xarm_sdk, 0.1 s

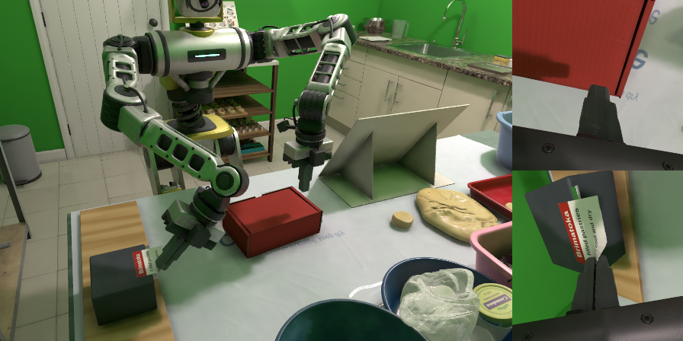R 565 -293 100, -7 -66 -75, 8 74 -66, 0. L 507 84 142, 0 0 -100, 0 100 0, 0. Base. Camera 1112 -415 606, -75 45 -48, 49 87 3
right.set_servo_cartesian([565.2, -292.6, 100.4, -138.4, -0.1, 173.9])
right.set_gripper_position(0)
left.set_servo_cartesian([507.5, 83.6, 141.6, -179.9, -0.2, 180.0])
left.set_gripper_position(0)
base.move(0.0, 0.0, 0.0)

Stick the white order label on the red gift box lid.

right.set_servo_cartesian([563.9, -296.8, 105.1, -153.0, -0.2, 173.9])
right.set_gripper_position(2)
left.set_servo_cartesian([507.4, 83.7, 141.8, -179.9, -0.2, 180.0])
left.set_gripper_position(3)
base.move(-0.1, 0.0, 0.0)
